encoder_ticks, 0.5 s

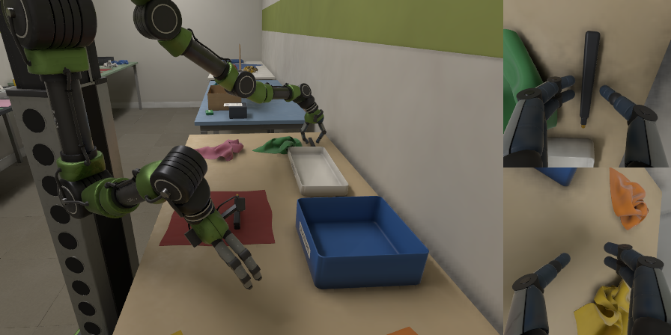R joints 24 -8 126 24 -114 29, 467 -330 90, 62 -17 -76, 46 -71 53, 49, tips 0 -34 145, 12 33 147, -12 33 147. L joints 47 48 36 29 -54 131, 589 698 22, -1 -1 -100, 99 16 -1, 36, tips 0 27 145, 12 -26 146, -12 -25 146. Torso joints 583. Base. Camera 567 -796 524, -17 90 -40, 98 18 0
2320,1957,3486,2326,748,2379,49,0,-34,145,12,33,147,-12,33,147,2580,2593,2456,2378,1432,3542,36,0,27,145,12,-26,146,-12,-25,146,583,0,0,2048

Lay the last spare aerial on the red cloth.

2320,1957,3486,2326,749,2379,50,0,-34,146,12,32,147,-12,32,147,2580,2598,2437,2384,1445,3534,35,0,25,145,12,-23,146,-12,-23,146,583,0,0,2048
